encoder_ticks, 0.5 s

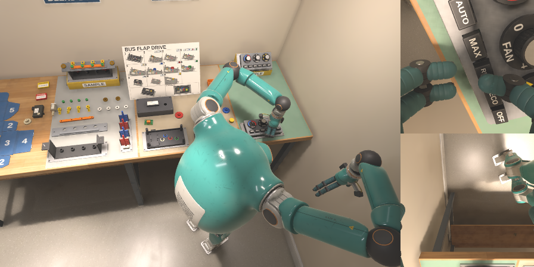R joints 2 132 20 126 -49 75 62, 290 -301 245, 0 0 -100, -93 36 0, 126, tips 0 -75 146, 12 74 147, -12 74 147. L joints 79 51 -70 114 -97 88 120, 391 112 51, -1 0 -100, 74 67 -1, 19, tips 0 19 130, 12 -17 131, -12 -18 131. Torso joints 484. Base. Camera -451 -279 1217, 37 41 -83, 82 -57 8
2076,3553,2273,3487,1492,2900,2756,126,0,-75,146,12,74,147,-12,74,147,2945,2624,1256,3340,948,3051,3419,19,0,19,130,12,-17,131,-12,-18,131,484,0,0,2048

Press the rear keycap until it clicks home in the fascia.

2076,3553,2273,3485,1492,2900,2754,126,0,-75,146,12,74,147,-12,74,147,2922,2613,1240,3330,916,3032,3414,19,0,19,130,12,-17,131,-12,-18,131,484,0,0,2048
